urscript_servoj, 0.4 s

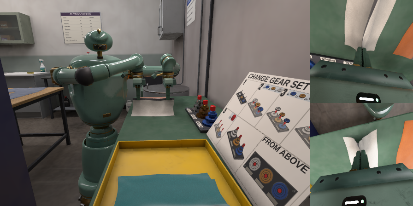R joints 107 -7 -78 88 -133 126 -6, 420 112 93, 0 0 -100, -83 55 0, 2. L joints 105 50 -76 103 140 -131 -22, 523 255 91, 0 1 -100, -83 55 1, 2. Torso joints 199. Base. Camera 1271 -376 322, -79 56 -26, 58 81 -1
servoj([1.8700, -0.1291, -1.3664, 1.5307, -2.3226, 2.2054, -0.1007]) # right
rq_move(250) # right
servoj([1.8279, 0.8690, -1.3304, 1.8058, 2.4514, -2.2838, -0.3838]) # left
rq_move(250) # left
set_torso([0.199])
set_base([0.000, 0.000, 0.0000])

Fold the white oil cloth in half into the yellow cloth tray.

servoj([1.9877, -0.1190, -1.3535, 1.4168, -2.2566, 2.2425, -0.2164]) # right
rq_move(255) # right
servoj([1.9520, 0.7977, -1.3622, 1.6617, 2.5640, -2.3625, -0.3844]) # left
rq_move(255) # left
set_base([0.000, 0.000, 0.0001])
